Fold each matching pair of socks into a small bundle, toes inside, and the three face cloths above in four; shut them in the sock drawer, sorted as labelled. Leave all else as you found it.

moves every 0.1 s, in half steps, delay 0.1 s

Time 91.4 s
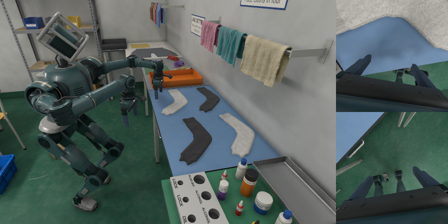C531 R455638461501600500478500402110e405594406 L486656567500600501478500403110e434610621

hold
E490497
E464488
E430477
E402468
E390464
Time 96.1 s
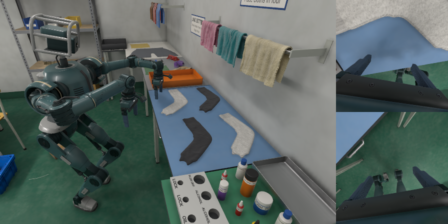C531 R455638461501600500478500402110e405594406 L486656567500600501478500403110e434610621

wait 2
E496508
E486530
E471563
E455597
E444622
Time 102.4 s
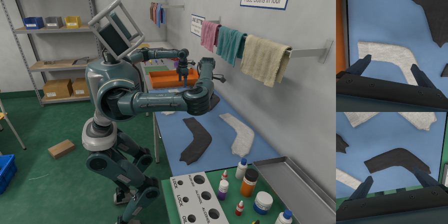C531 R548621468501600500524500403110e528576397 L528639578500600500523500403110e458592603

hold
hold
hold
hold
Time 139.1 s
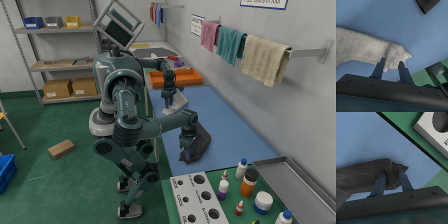C531 R529664420508600495452500412037e471591374 L504659530500600500445500417037e490610603

hold
hold
R500504500500500502497
hold
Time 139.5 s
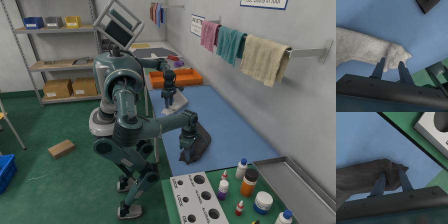C531 R529664420508600496452500412037e471591374 L504659530500600500445500417037e490610603

R500504498500500500497
R500506498500500500497
R499506498500500500497
R499506498498500501497
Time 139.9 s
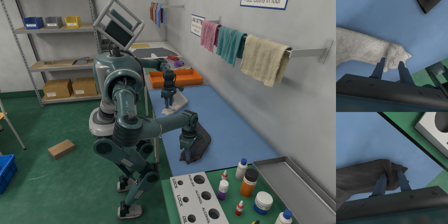C531 R530664420508600496452500412029e471591374 L504659530500600500445500417037e490610603

R499506498498500501497
R499506498500500502497
R499506498500500500497
R499506498500502500497
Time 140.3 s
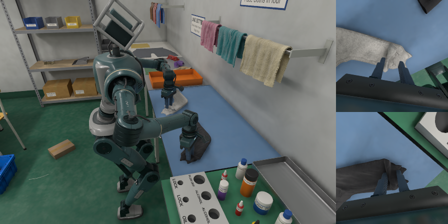C531 R530664420508600496452500412024e471591374 L504659530500600500445500417037e490610603

R499506498498502501497
R499508498498500501497
R499508498500500502497
R499506498500500502497
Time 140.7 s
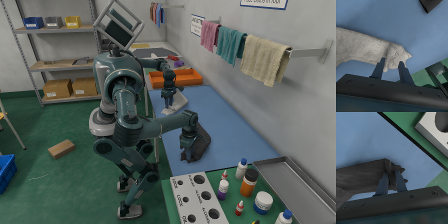C531 R530664420508600496452500412018e471591374 L504659530500600500445500417037e490610603

R499506498500500502497
R499506498498500500497
R499508498498500500497
R499508498500500502497
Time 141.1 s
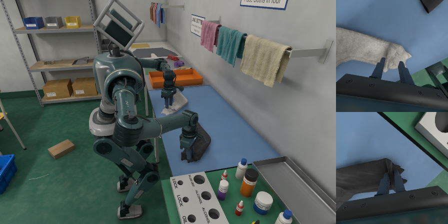C531 R530664420508600496452500412013e471591374 L504659530500600500445500417037e490610603

R499506498500500502497
R497506497500500502497
hold
R499508498498500500497
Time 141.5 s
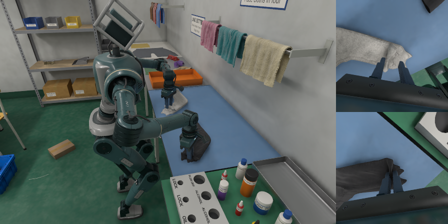C531 R530664420508600496452500412008e471591374 L504659530500600500445500417037e490610603

hold
R499506498500500502500
hold
hold
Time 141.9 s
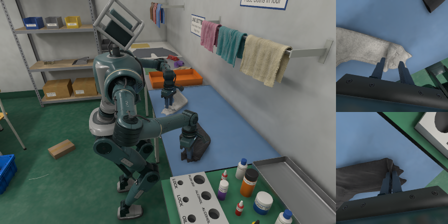C531 R530664420508600496452500412005e471591374 L504659530500600500445500417037e490610603

R498508500498500500507
hold
R499506498
hold
